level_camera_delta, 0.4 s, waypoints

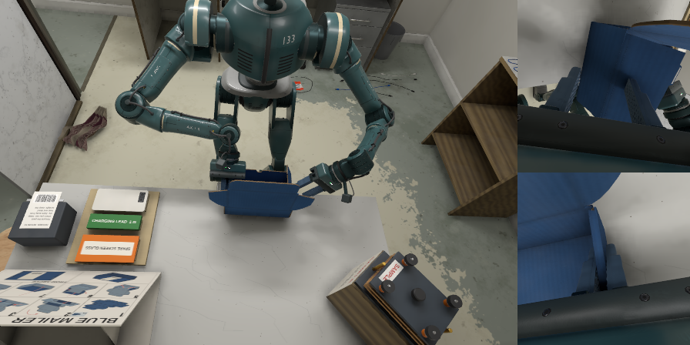R -21 851 422, -1 74 -67, -100 -1 1, 8. L 220 812 437, -70 70 -13, -71 -71 0, 58. Base. Camera 1687, 9 85 52, 99 -10 0

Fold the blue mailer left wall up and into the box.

R499502500500499500496 L471510500500500494501 B500500500
